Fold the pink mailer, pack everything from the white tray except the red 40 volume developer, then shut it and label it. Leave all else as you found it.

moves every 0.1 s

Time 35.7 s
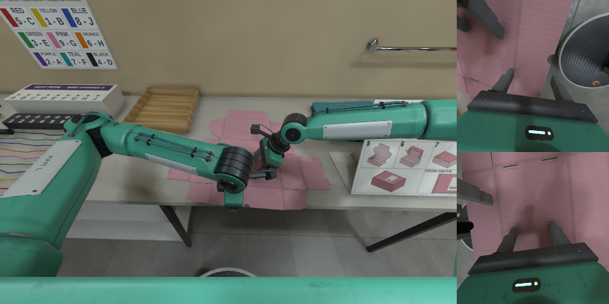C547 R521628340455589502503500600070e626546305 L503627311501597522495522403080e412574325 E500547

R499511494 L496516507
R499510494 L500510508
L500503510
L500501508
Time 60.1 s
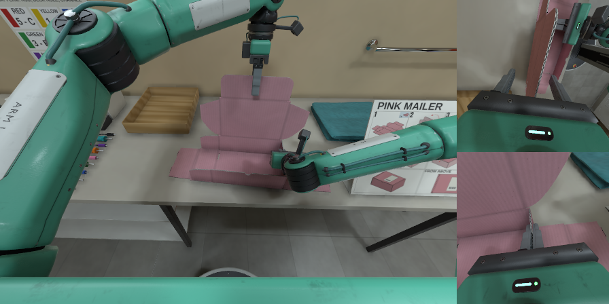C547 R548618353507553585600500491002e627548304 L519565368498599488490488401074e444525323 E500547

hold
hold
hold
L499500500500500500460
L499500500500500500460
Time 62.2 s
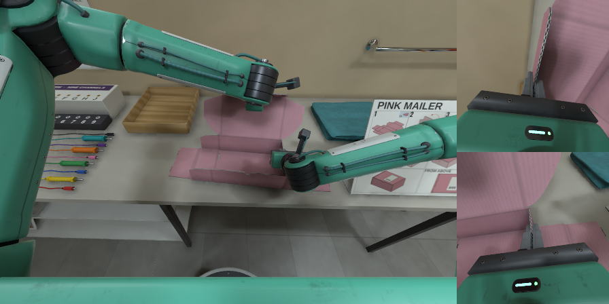C547 R548617353508553585600500491002e628548304 L520574379509554584495584446002e428517319 E500547

L499511501
L498502495492498502500
L497493489478498503500e495486493
L497488485471499503500
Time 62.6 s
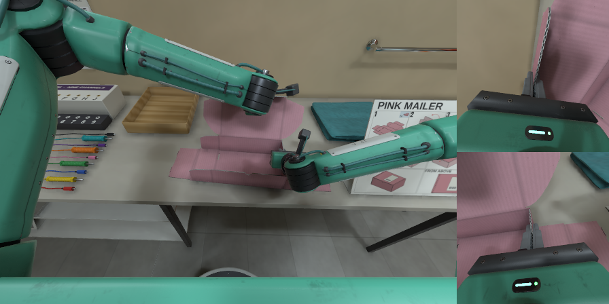C547 R548617353507553585600500491002e628548304 L520574378509552585494585448002e427515318 E500547

L497488484471499503523
L498489484474499503500
L498489484481500502525
L498484486
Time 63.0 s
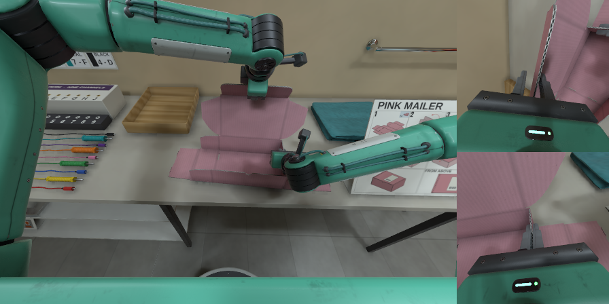C547 R548617353508553585600500491002e628548304 L519569371506579561492561421027e426513317 E500547

R501509500 L492482483497499500500
L484481476498497499500e483486490
L471486472494493495500e469489488
L458495471488487490500e456500490
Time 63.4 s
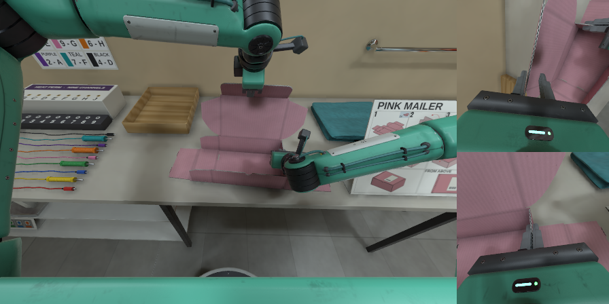C547 R548618353507553585600500491002e627548304 L513562362506582556497557418027e418508313 E500547

L450505472481481485500e446512491
L448511473476475481500e441521491
R501510500 L450517478472472479490e441529490
L453524484471471478500
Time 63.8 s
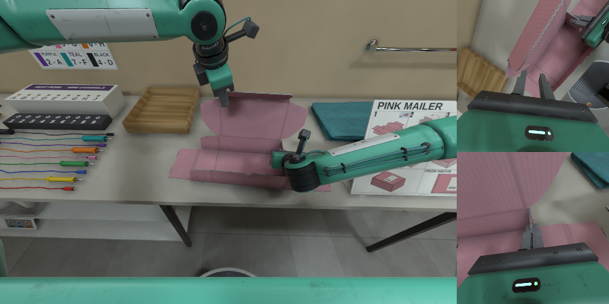C547 R548618353507553585600500492002e628548304 L492565351514594532537525411024e395515308 E500547

L458532493471470477485
L462541501471470477500
L465546507471471478491e455550485
L466547509471471478500e459549481
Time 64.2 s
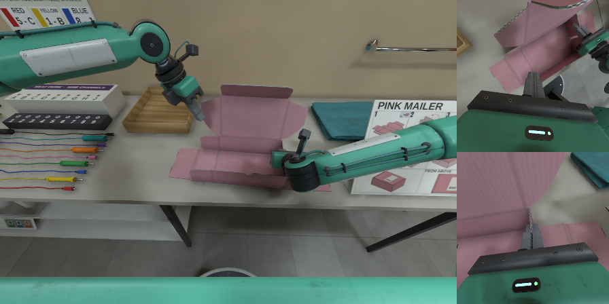C547 R549618353508553585600500491002e628548304 L476581350538592504571473435000e374535302 E500547

L468545509473471478500e463548478
L470542509475473479500e469544477
L475535508479478483500
L482525506485484488500
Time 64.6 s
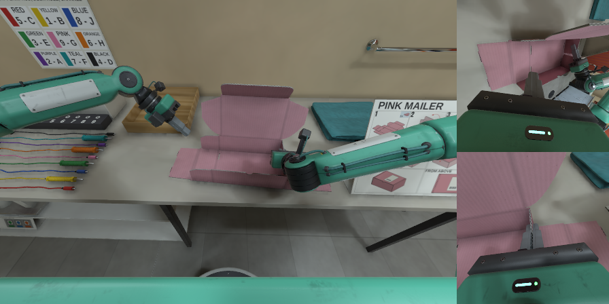C547 R549617353508553585600500491002e628548304 L464598353565576493574435482000e361552293 E500547

L490514503491490493500
L497506501496496497500
hold
hold
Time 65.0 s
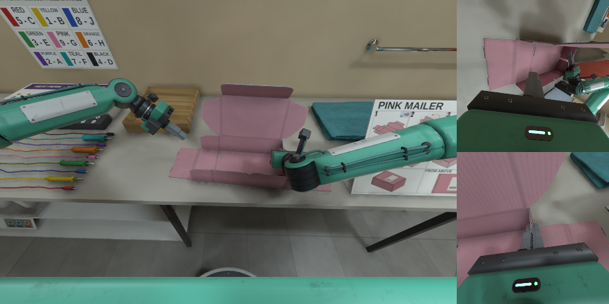C547 R549617353508553585600500491002e628548304 L461602354570571492570429494000e358556291 E500547

hold
hold
hold
L502499500
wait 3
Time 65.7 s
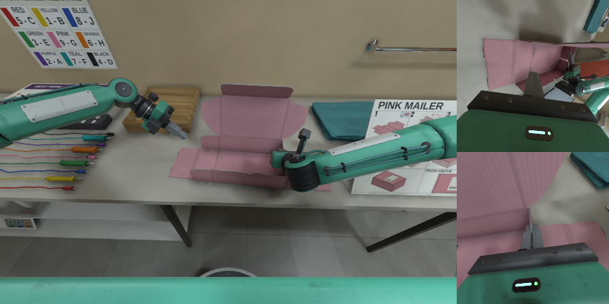C547 R549617353508553585600500491002e628548304 L461602354570571492571429493000e358556291 E500547

L501508505500500499500
L500517511500500497500
L500526519499500495500
L501529527499500494500
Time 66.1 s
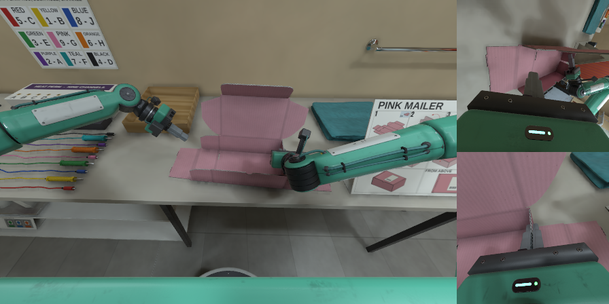C547 R549617353508553585600500491002e628548304 L461607357572569492568427494000e360561293 E500547

L505525535500500493500e519520520
L509517540500500493500
L518511535500500493500
L527509525500500494500
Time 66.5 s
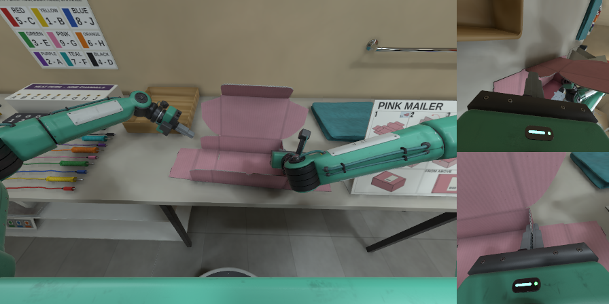C547 R549617353508553585600500491002e628548304 L465617373580560491559420494000e369569302 E500547

L534506510500500495500
L536505496500499496500e514509510
L526503482500499497500e501504500
L512501473e490499492
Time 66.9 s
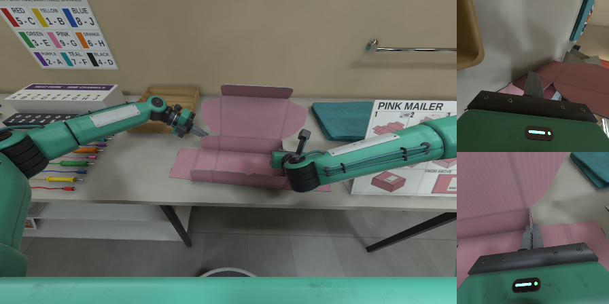C547 R549618353508553585600500491002e628548304 L477619374583555491555417494000e374573306 E500547

L503501467e483498486
L504502464501499501500e483495486
L511504466503497506500
L519505471505495511500
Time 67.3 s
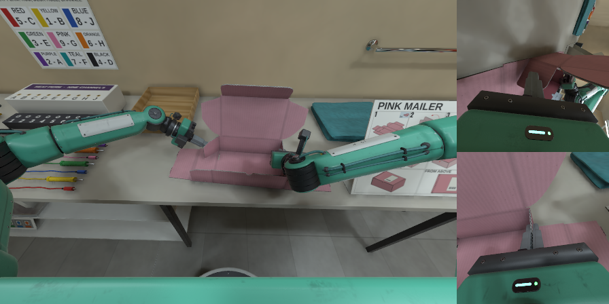C547 R549618353508553585600500491002e628548304 L481621359582557494557418494000e368570301 E500547

L526504480509492515500
L528503487512489517500
L529500494514489517500
L527500500513490515500
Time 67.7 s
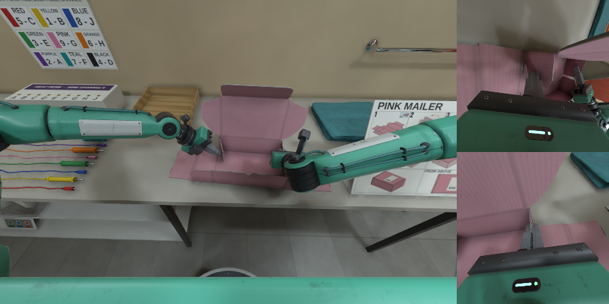C547 R549618353508553585600500491002e628548304 L491622353566574516575435492000e376548308 E500547

L526500505512491514500
L526500512511493511500e545474520
L525499517509495507500e536492517
L518499517505497503500
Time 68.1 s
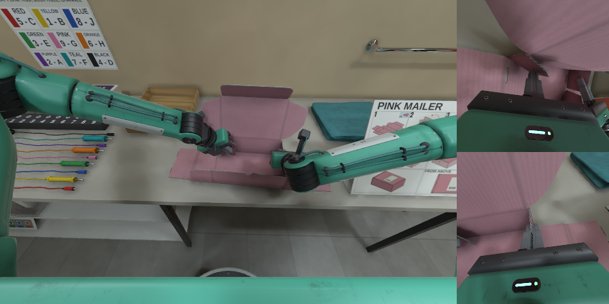C547 R548618353508553585600500491002e628548304 L501622357551579534585449490000e394535316 E500547

L510499512
L504499507
L501500503500499500500
hold
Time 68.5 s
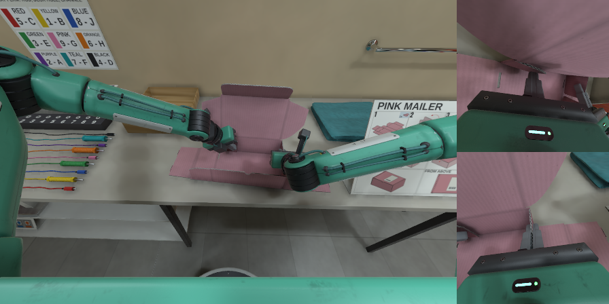C547 R549618353508553584600500491002e628548304 L504622360550579535586450490000e397535318 E500547

hold
R501509500 L495500496
L488500490
L479500484
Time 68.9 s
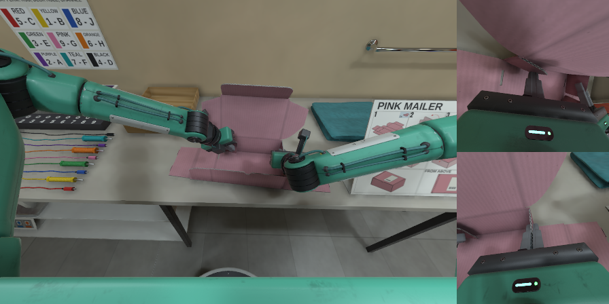C547 R548618353508553584600500491002e628548304 L503622359550579536586450491000e394536316 E500547

L472500483e475499486
L467500489e472496483
L466497495e473493481
L470487498e474491480
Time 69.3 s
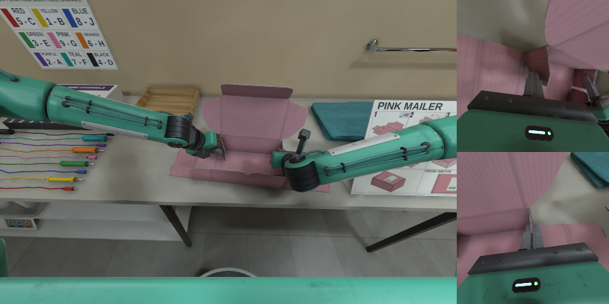C547 R549618353508553584600500491002e628548304 L491622354550579536586450491000e383534309 E500547

L476474495499501501500e474490478
L481466484497502505500e480482478
L483465470493503509500e489472479
L484472458489505514500
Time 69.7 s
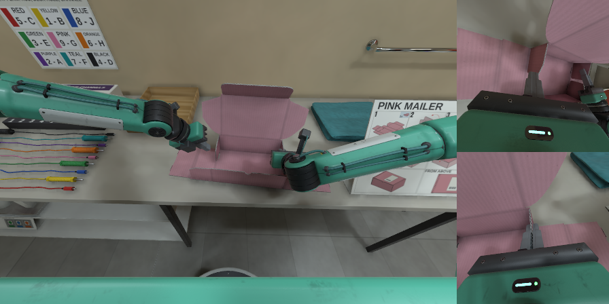C547 R549618353508553584600500491002e628548304 L480609347546583531589455491000e374527300 E500547

L482483451486507517500
L480499449484507519500
R501510500 L480512453484507519500e513488503
L487527466486506517500e521496515
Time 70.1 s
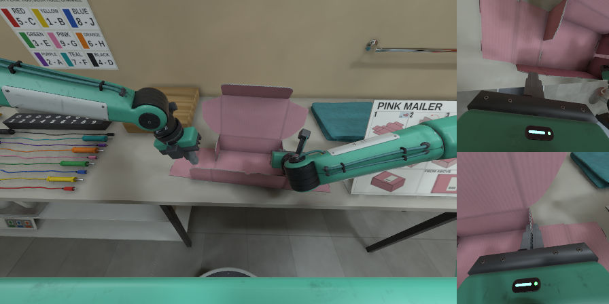C547 R549618353508553584600500491002e628548304 L471606327525596509596476490000e375519297 E500547

L496538480489504513500e526505524
L503538497494502507500e525512525
L506529511e518513519
L507516524500500499500e512514514
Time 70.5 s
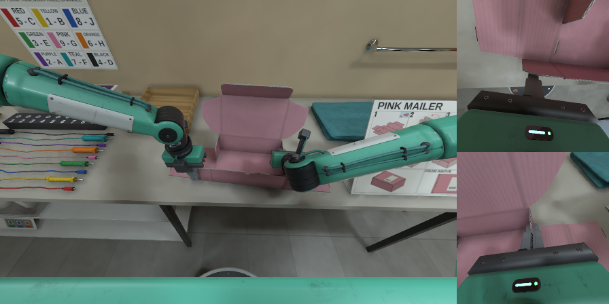C547 R549618353508553584600500491002e628548304 L471620324514599499598486488000e384522305 E500547

R501509500 L508506531499500497500e506513510
L515501532499500493500
L524500528499500489500
L533499518499500485500
